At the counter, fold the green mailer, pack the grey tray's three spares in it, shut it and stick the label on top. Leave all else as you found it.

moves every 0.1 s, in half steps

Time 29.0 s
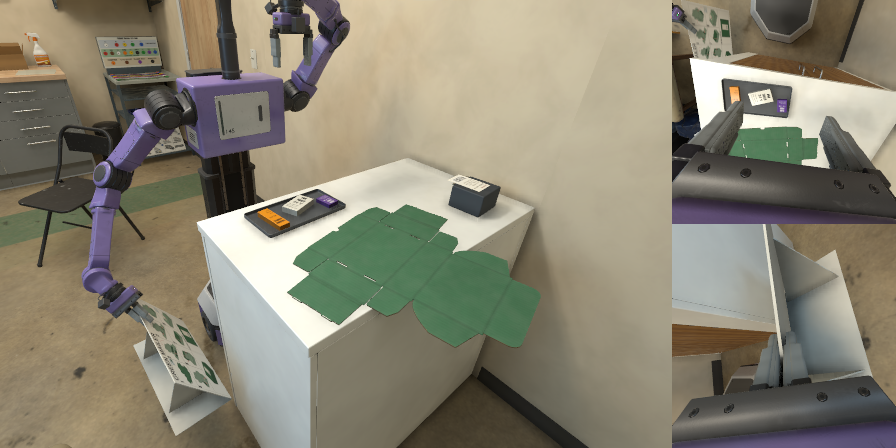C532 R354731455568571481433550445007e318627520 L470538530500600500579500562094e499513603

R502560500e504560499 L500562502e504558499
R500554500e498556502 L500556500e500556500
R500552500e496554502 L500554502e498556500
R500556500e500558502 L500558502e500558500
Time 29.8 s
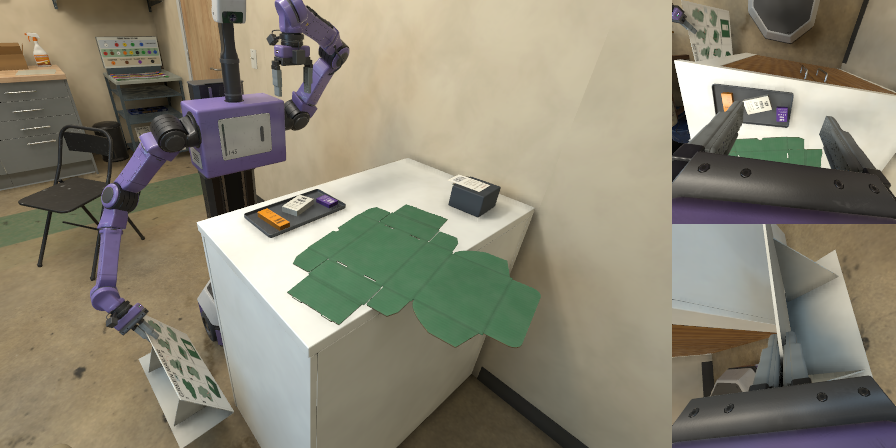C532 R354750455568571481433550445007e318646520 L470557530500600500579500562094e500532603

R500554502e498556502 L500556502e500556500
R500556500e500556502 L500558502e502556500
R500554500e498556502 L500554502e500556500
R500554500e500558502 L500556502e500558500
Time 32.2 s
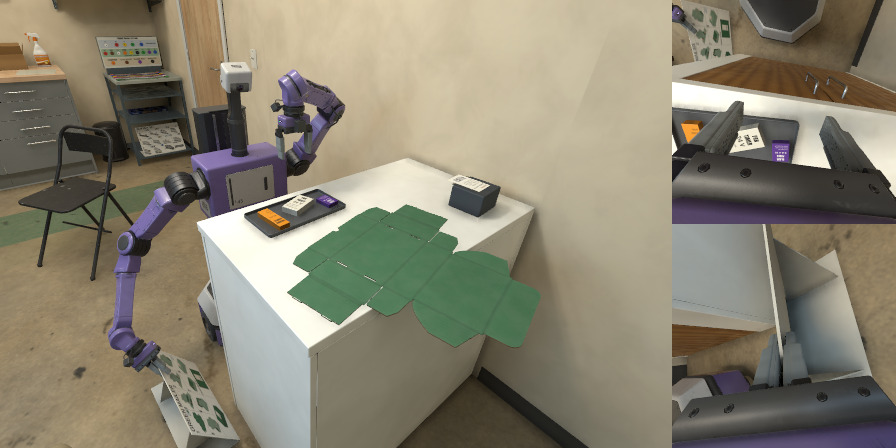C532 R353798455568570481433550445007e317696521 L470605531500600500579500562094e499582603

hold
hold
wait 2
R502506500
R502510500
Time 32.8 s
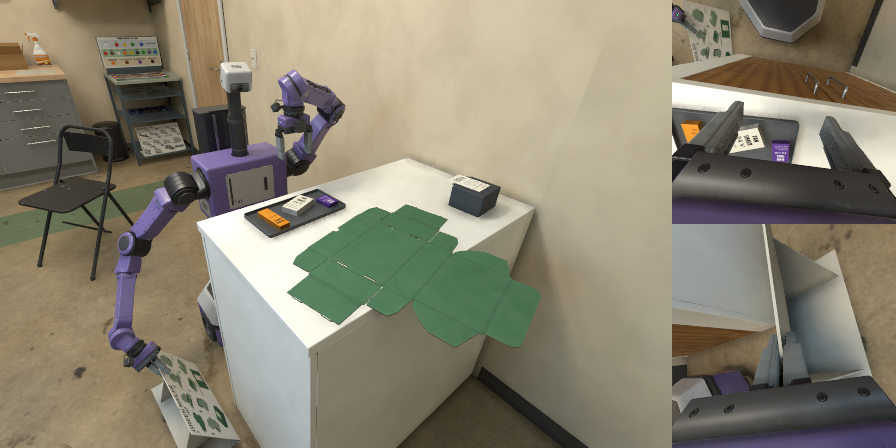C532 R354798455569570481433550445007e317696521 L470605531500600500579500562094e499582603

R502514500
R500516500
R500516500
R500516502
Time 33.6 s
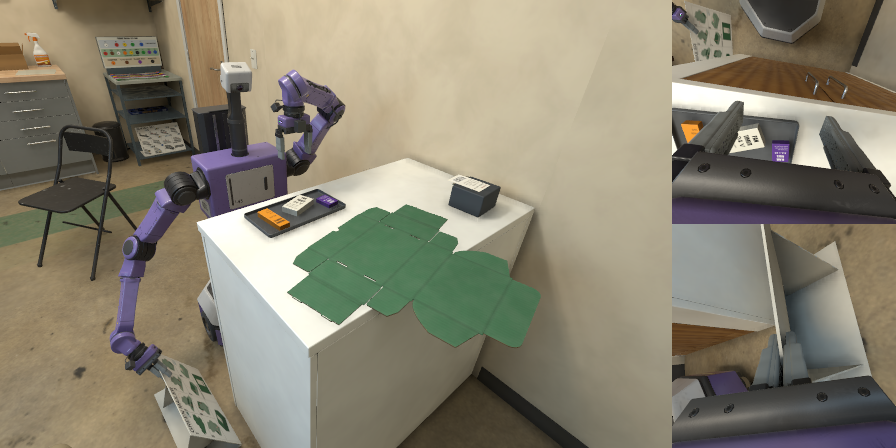C532 R354803455569569481434550444007e322699519 L470605531500600500579500562094e499582603

R500518500
R500518500
R500498500500500500500
R500498500502500500500
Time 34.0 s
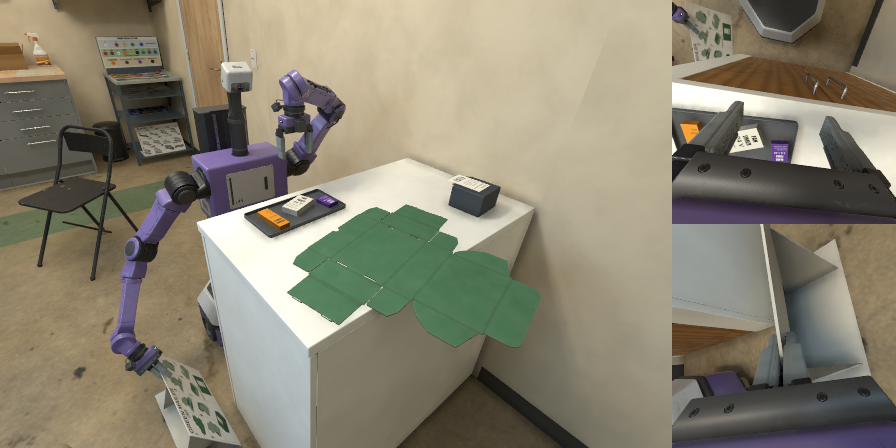C532 R354803455569570481434550444007e323700518 L470606531500600500579500562094e499582603

hold
hold
hold
R500500500
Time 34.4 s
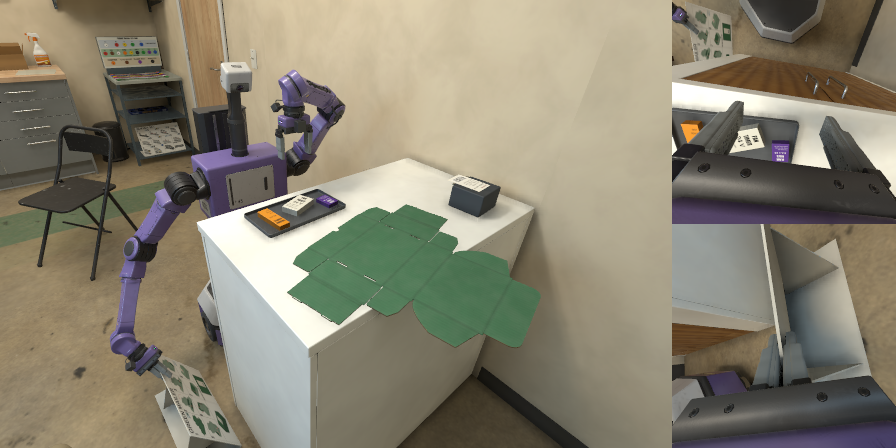C532 R354803455569570481434550444007e323700518 L470606531500600500579500562094e499582603

R498502500502502504540
R498500500502502504540
R494496503502502504529
R485484506e474480503
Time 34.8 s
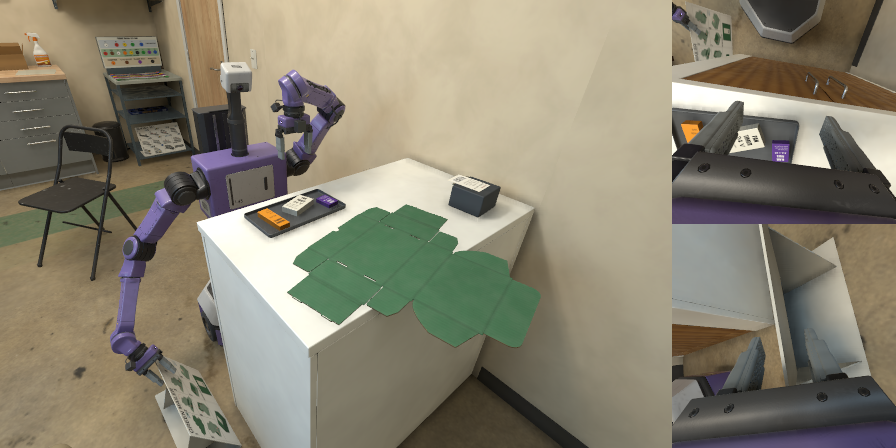C532 R353803455568571481433550445050e322699519 L470606531500600500579500562094e499582603

R471472510e461470507
R459458513
R452450516
R448446517
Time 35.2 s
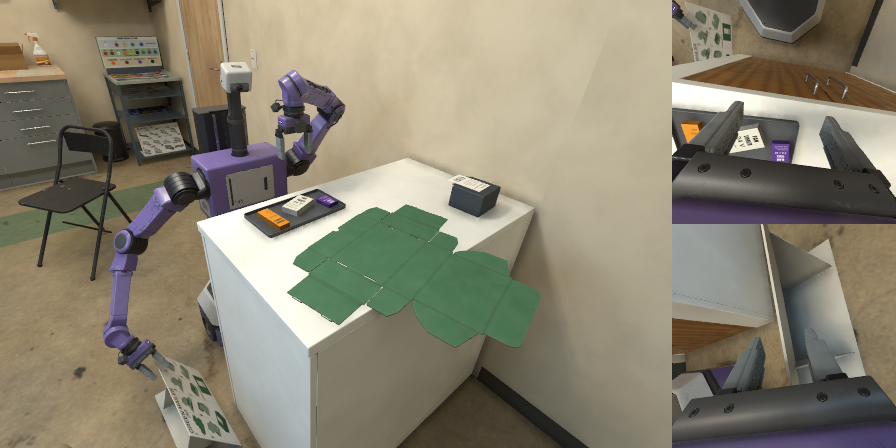C532 R347796457568571481432550446050e315694521 L470606531500600500579500562094e499582603

R447448515
R463462511
hold
R494492503
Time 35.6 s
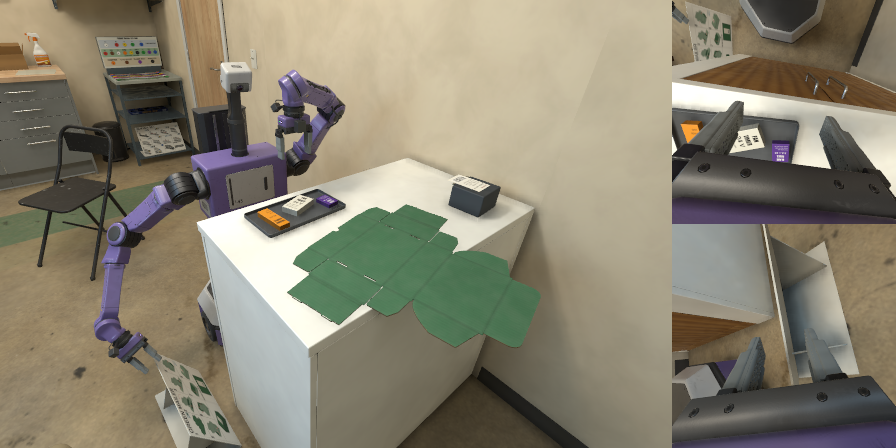C532 R341791459568571481432550446050e309688523 L470606531500600500579500562094e499582603

hold
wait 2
R500498500 L500498500
R500494500e500492498 L500492500e500492500
R500484500e500484498 L500484500e500484500
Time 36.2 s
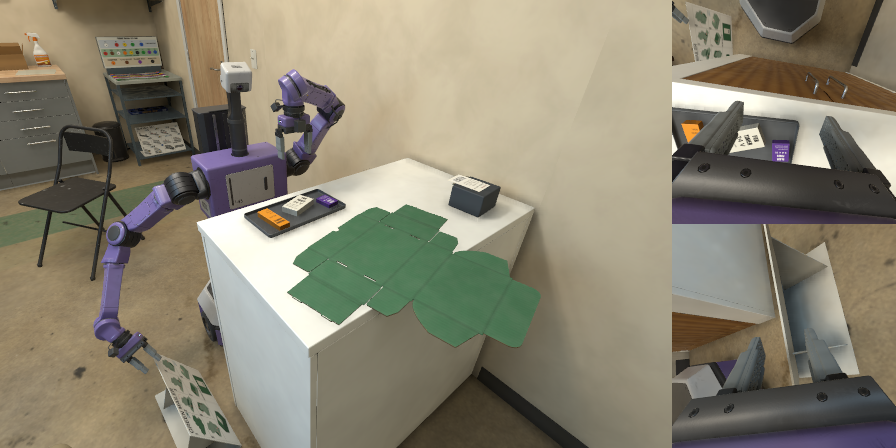C532 R341790459568571481433550446050e308687523 L470605530500600500579500562094e499582603

R500474500e502474498 L500474500e502474500
R500464500e502466500 L500466500e502464500
R500456500e502456500 L500456500e502456500
R500448500e500448500 L500448502e500448500
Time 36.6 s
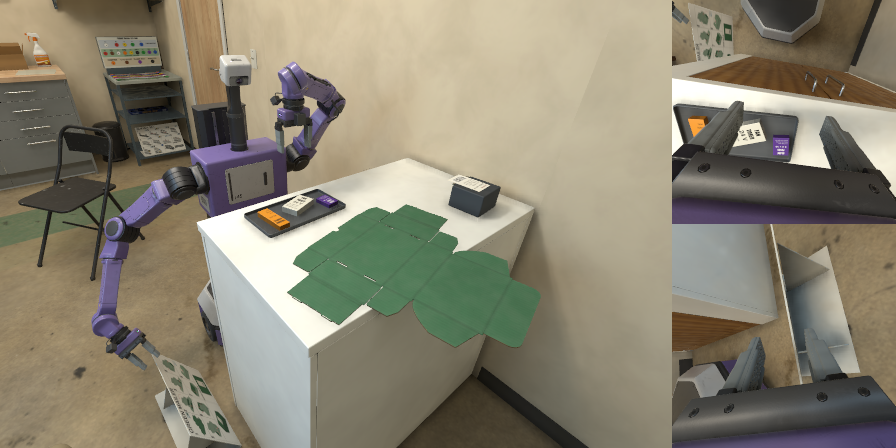C532 R341784459568571481433550446050e308682523 L470599530500600500579500562094e499577603

R500438500e496440501 L500438502e496442501
R500430500e490432503 L500430500e492438501
R500434500e494436503 L500434500e494440501
R500438502e496440502 L500438500e496442501
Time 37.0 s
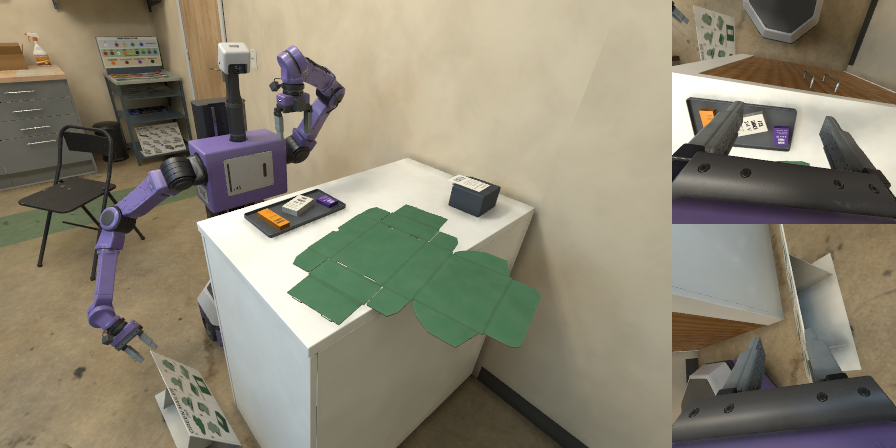C532 R341773459568571481432550446050e307672524 L470588531500600500579500562094e498567603

R500442500e500444500 L502444500e500444500
R500444500e500444500 L502444500e500444500
R500446500e502446498 L502446500e502446500
R500446500e502446500 L500446500e500446500
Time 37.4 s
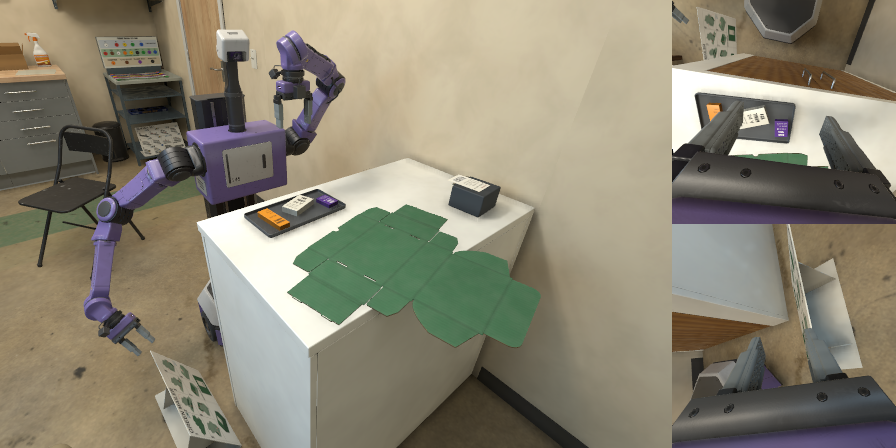C532 R341764459568571481433550446050e307662524 L470579531500600500579500562094e498558603

R500444500e500444500 L500444500e500444500
R500444500e500446500 L500444500e500444500
R500444502e500444500 L500442500e500444500
R500446500e502446500 L500446500e502444500
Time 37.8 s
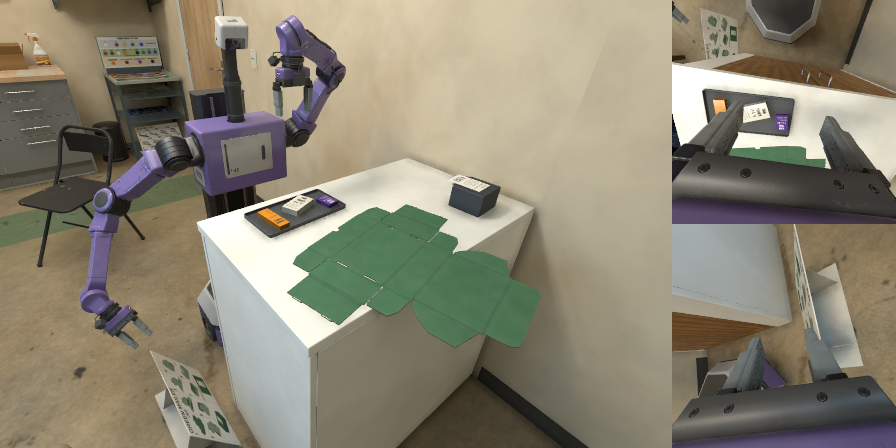C532 R341755459568571481433550446050e307653524 L470570530500600500579500562094e497549603

R500442500e500444500 L500444500e500444500
R500444500e500444500 L500446502e500444500
R502446500e500446500 L500446502e500446500
R500448500e502448498 L500448502e502448500
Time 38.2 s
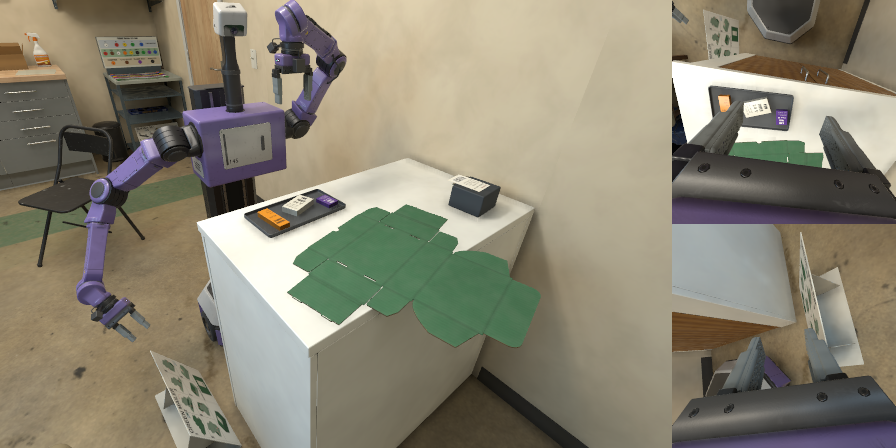C532 R341746459568571481433550446050e307644524 L470561531500600500579500562094e498539603

R500446500e500446500 L500446500e500446500
R500446500e500446500 L500446500e500446500
R500444500e500444500 L500444500e498446500
R500446500e502448500 L500446500e500446500
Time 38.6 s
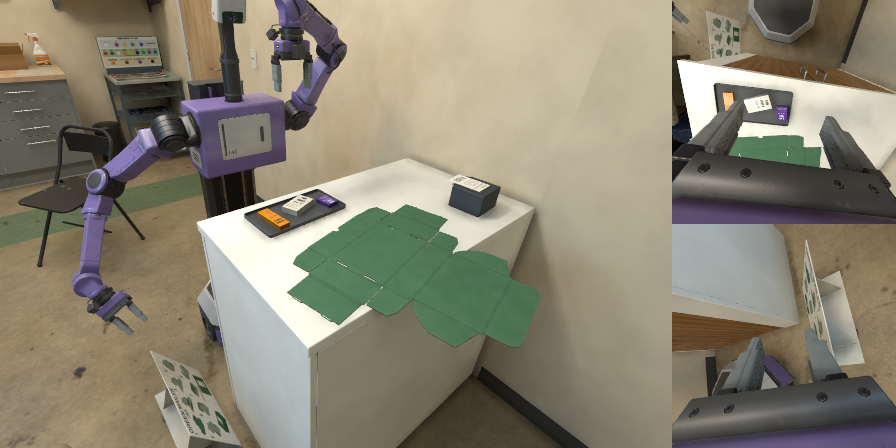C532 R341737459568571481433550446050e307635524 L470552531500600500579500562094e498531603

R500446500e502446500 L500446500e500446500
R500446500e502446500 L502446500e502446500
R500444500e500444500 L502444500e500444500
R500444500e500444500 L500444500e500444500
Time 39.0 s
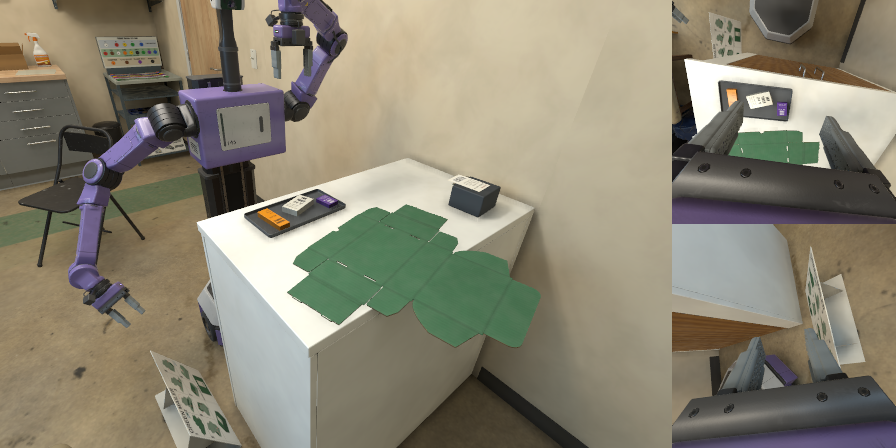C532 R341729458568571481433550446050e307626524 L470544531500600500579500562094e498522603

R500444500e500444500 L500446500e500444500
R500444500e500444500 L500444500e500444500
R500444500e500444500 L500444500e500444500
R502444500e500444500 L500444500e500444500
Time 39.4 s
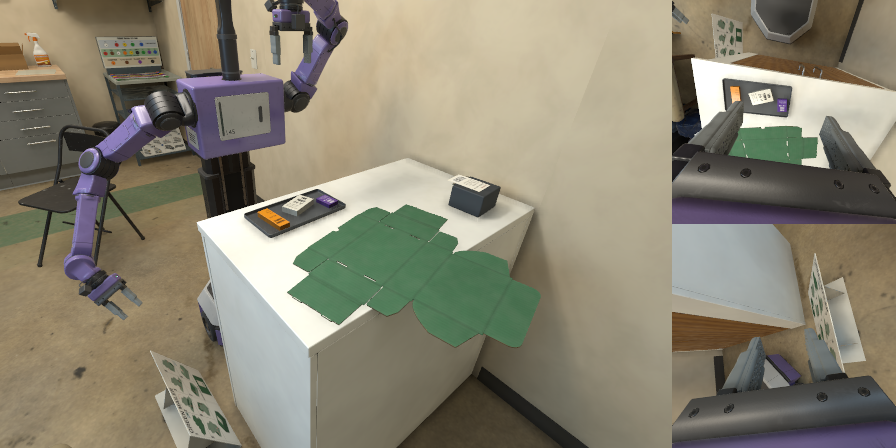C532 R341719458568571481432550446050e307617524 L470533530500600500579500562094e498512603

R502446502e500446500 L500446502e502446500
R500450502e504450498 L500450502e504448501
R500456500e508454497 L500456502e508450501
R500466500e508464497 L500466500e506458501
